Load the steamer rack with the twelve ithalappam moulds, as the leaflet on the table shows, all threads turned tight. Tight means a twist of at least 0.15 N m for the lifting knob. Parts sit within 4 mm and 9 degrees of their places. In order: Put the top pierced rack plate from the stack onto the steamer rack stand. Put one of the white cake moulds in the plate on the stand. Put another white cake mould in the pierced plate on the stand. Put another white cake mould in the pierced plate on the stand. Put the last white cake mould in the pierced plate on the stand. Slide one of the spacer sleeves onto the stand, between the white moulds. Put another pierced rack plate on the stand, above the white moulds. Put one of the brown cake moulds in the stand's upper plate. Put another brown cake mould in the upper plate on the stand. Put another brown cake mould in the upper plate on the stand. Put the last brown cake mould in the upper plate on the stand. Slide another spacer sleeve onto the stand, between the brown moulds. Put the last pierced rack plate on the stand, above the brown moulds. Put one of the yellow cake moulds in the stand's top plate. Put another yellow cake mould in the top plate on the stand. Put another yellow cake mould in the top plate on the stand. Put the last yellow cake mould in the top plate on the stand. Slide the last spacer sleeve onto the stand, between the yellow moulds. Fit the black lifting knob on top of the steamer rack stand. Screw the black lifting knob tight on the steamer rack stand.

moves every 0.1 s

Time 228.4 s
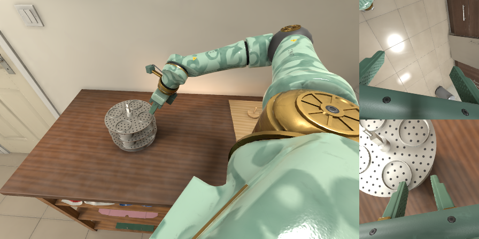C546 R475615377458589516536500593054e565544351 L405574233487586451444453432110e400496196 E447546

R539513536495488485500e493495504
R538515537495488484500e485495506
R537515538496489484500
R538519537497489484500
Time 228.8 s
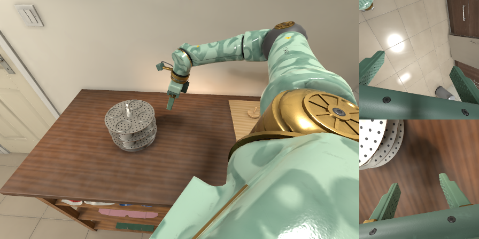C546 R490621392477597504520501598066e560542353 L405574233487586451444453432110e400496196 E447546

R537520537499489484500
R533522533499490486500
R527524527500492488500
R518523518501495492500
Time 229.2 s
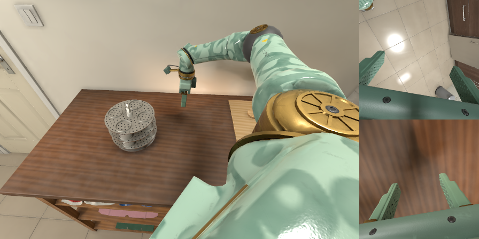C546 R503629405494600499507501600066e549545356 L405574233487586451444453432110e400496196 E447546

R511519510501497495500
R505511504
hold
hold
